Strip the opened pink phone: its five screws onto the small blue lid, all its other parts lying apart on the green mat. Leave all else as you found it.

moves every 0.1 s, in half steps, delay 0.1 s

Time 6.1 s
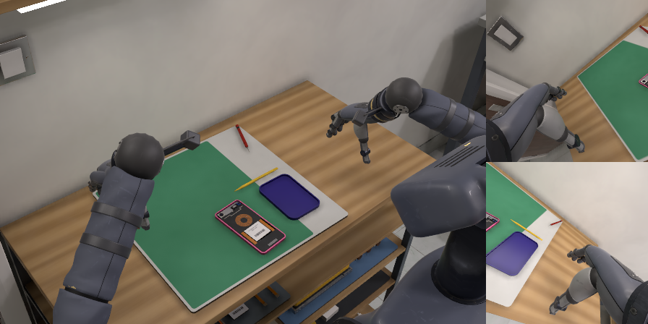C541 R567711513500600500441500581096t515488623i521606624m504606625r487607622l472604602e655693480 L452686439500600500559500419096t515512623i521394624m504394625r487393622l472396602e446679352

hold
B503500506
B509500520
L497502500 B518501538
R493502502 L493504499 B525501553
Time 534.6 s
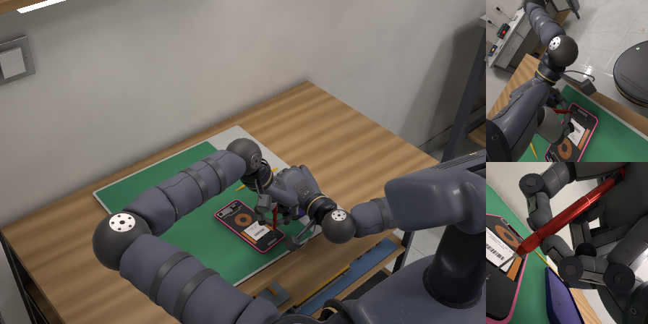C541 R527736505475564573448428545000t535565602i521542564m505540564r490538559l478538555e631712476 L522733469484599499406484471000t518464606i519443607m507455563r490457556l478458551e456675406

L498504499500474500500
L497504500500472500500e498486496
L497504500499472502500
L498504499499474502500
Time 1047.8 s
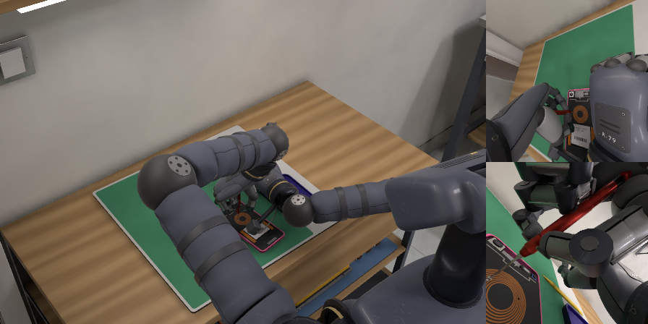C541 R507736516475564573448428545000t535565602i521542564m505540564r490538559l478538555e612711476 L503734479518597487597480484000t518464607i519443608m506454563r490457556l478458551e474655419

L501504498498468499500
L501506498498468499500e512502510
L503506500500468500500
L503504500499470502500
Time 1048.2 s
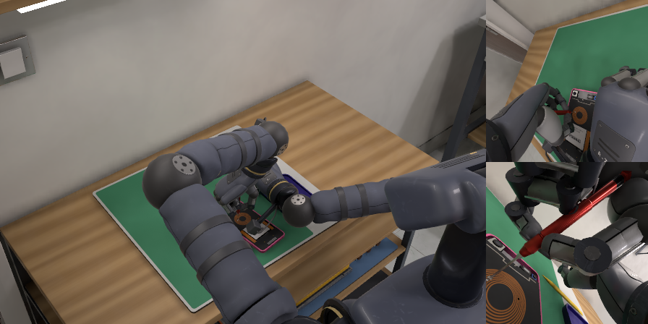C541 R507736516475564573448428545000t535565602i521542564m505540564r490538559l478538555e612711476 L503734479522597492597479507000t518464607i519443608m506455563r490457556l478458551e476656421

L501504498498476499500
L500506500498482499500
hold
hold
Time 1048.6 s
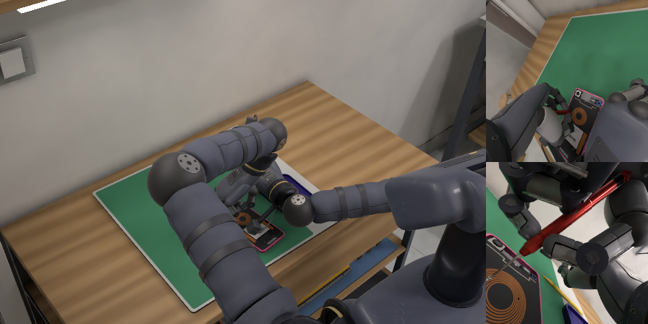C541 R507736516475564573448428545000t535565602i521542564m505540564r490538559l478538555e612711476 L503734479522597496595479525000t518464607i519443608m506454563r490457556l478458551e477656422

hold
hold
L501502498
L501500498
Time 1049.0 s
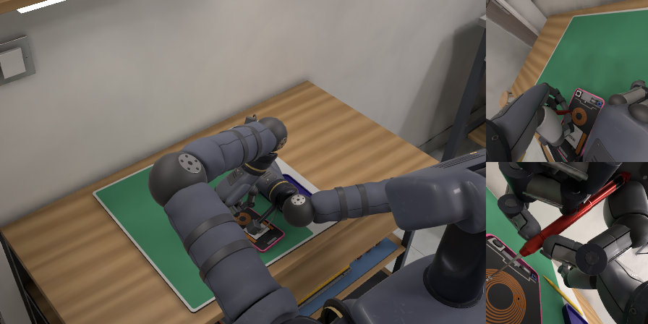C541 R507736516475564573448428545000t535565602i521542564m505540564r490538559l478538555e612711476 L503734479522597496594479526000t518464607i519443608m506454563r490457556l478458551e477657423

L500498500
L500494500
L502492501
L502492501
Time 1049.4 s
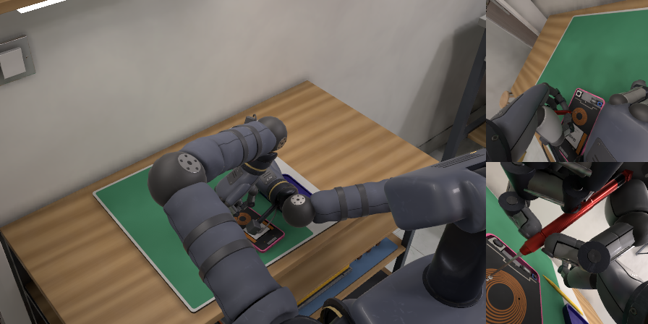C541 R507736516475564573448428545000t535565602i521542564m505540564r490538559l478538555e612711476 L503733479522597496594479526000t518464607i519443608m506454563r490457556l478458551e477656422

Lt502491495
hold
hold
hold
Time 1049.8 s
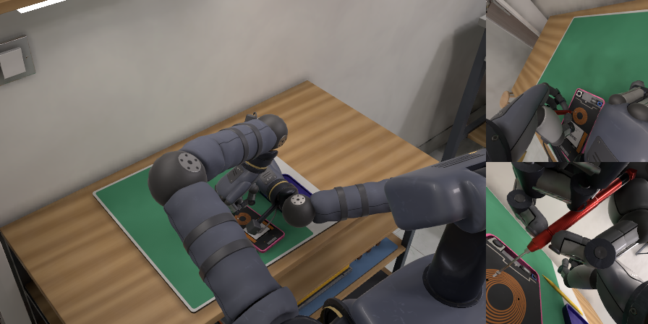C541 R507736516475564573448428545000t535565602i521542564m505540564r490538559l478538555e612711476 L504732479523597496594479526000t518464607i519443608m506455563r490457556l478458551e477656422

hold
R507496504 L501492498
R519494508e518490507 L501482498500502500500
R534492515e534486510 L510478503500504500500
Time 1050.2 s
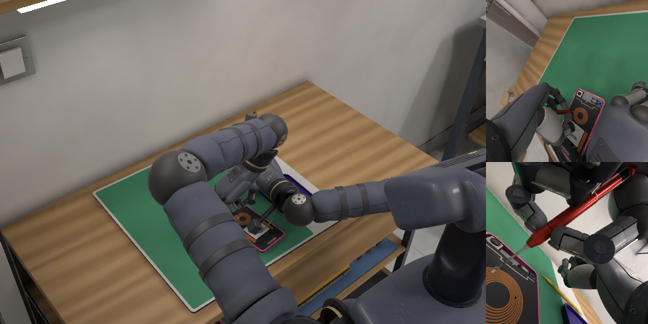C541 R508736517475564573448428545000t535565602i521542564m505540564r490538559l478538555e613711476 L504731479523597496594479526000t519464607i519443608m506455563r490457556l478458551e477656422

R546492520e545490509 L522480508500506500500
R560496528e559492507 L541488516500506500500
R570498535e569486508 L555496522500506500500
R577498538 L565500525500508500500
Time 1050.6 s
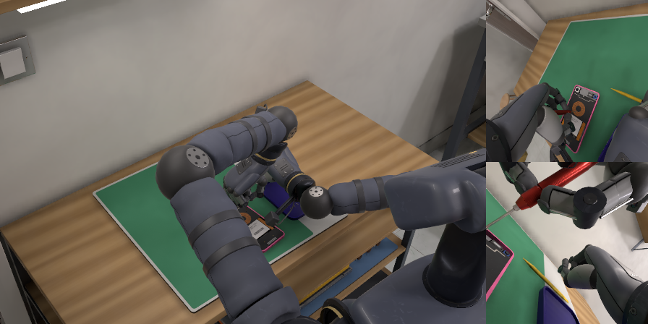C541 R519734522475564573448428545000t535565602i521542564m505540564r490538559l478538555e623708478 L510728481523597495595479522000t519464607i519443608m506455563r490457556l478458551e481654424

R580498538 L569500526500508500500
R579500537 L569500526502508501500
R574502536e566486492 L569500526502508501500
R564506530e555486493 L569500526500508500500e556520526
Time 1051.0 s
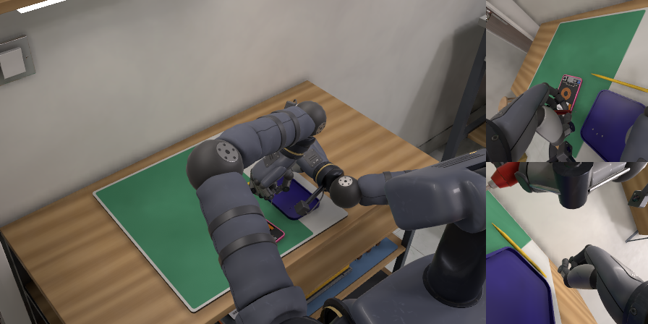C541 R536734530475564573448428545000t535565602i521542564m505540564r490538559l478538555e639706478 L525728487521597494597480516000t519464607i519443608m506455563r490457556l478458551e492656430

R552506525e543490492 L568500525501508498500e549536525
R536508517 L562502523501508498500e543544523
R522506511 L553504521500506500500e542546519
R509506505 L534514515500506500500t500492496e528544513
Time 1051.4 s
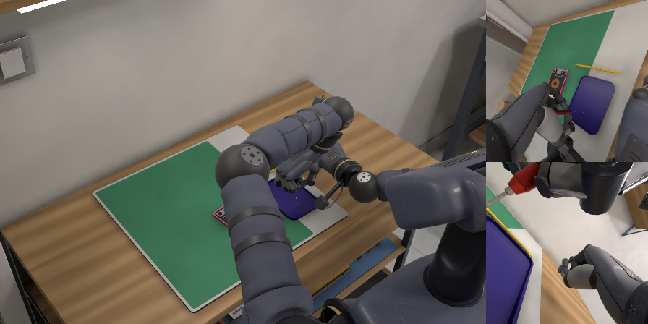C541 R546736535475564573448428545000t535565602i521542564m505540564r490538559l478538555e649704476 L539728493522597492597479510000t519464607i519443608m506455563r490457556l478458551e503663436

R502502501 L516522508e514536509
L505522504501504498500e499532504
L499518502e495526503
L498514499e496518502
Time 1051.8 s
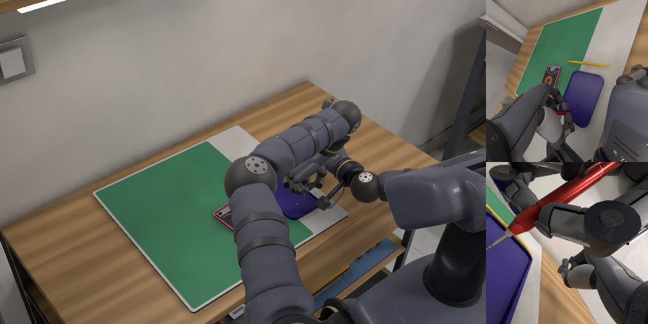C541 R547736535475564573448428545000t535565602i521542564m505540564r490538559l478538555e650704476 L543732494522597492597479507000t518464607i519443608m506455563r490457556l478458551e507671438

L500510500e499516502
L497506503
L496504505
L495504503
